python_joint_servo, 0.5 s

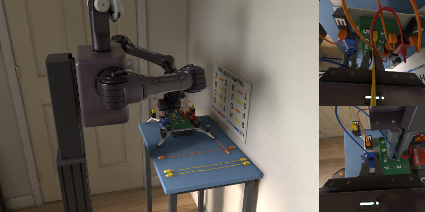R joints 90 -9 -109 84 -39 0 94, 378 269 115, 0 54 -84, 100 0 0, 12. L joints 101 75 -119 101 -56 29 30, 438 289 115, -1 -55 -84, 100 0 -1, 12. Torso joints 748. Base. Camera -1 -1181 789, 21 90 -38, 97 -23 -2
right.servo_j([1.577, -0.156, -1.894, 1.462, -0.672, -0.001, 1.637])
right.gripper.move(0.012)
left.servo_j([1.756, 1.301, -2.073, 1.767, -0.975, 0.499, 0.517])
left.gripper.move(0.012)
torso.move(0.748)
base.move(0.000, 0.000, 0.000)

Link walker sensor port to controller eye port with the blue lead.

right.servo_j([1.544, -0.167, -1.916, 1.434, -0.652, -0.009, 1.615])
right.gripper.move(0.000)
left.servo_j([1.720, 1.283, -2.080, 1.744, -0.939, 0.496, 0.509])
left.gripper.move(0.000)
